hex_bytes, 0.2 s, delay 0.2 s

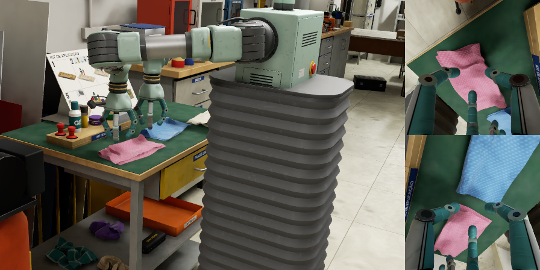R -156 514 1699, 1 100 -1, 89 -1 -46, 54, tips 0 -35 147, 30 17 147, -30 18 147. L -247 514 1526, 1 100 0, -89 1 46, 54, tips 0 35 147, 30 -18 147, -31 -18 147. Base. Camera 1382, 2 31 95, 100 -6 0

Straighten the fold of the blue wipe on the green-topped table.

97F7CE7E57F07FD7C09ED80080080080080080080080080065F8247EC80E8017C49EA800800800800800800800800800800800800
